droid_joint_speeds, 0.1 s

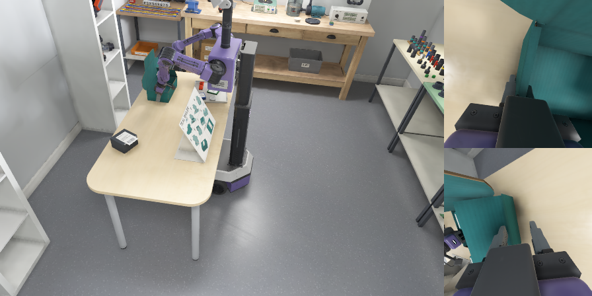R joints 84 67 79 106 -69 -54 50, 528 -222 96, 26 45 -86, 3 -89 -46, 49. L joints 112 8 35 97 -76 -43 97, 516 79 20, 25 1 -97, 4 -100 0, 13. Torso joints 707. Base. Camera -256 1954 1315, 11 -74 -66, -98 -19 6

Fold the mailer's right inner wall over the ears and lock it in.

[0.27, -0.48, -0.19, 0.10, -0.50, -0.28, 0.96, 0.47, 0.00, -0.01, 0.00, 0.00, 0.00, 0.00, 0.01, 0.96, 0.000, 0.000, 0.000, 0.00]
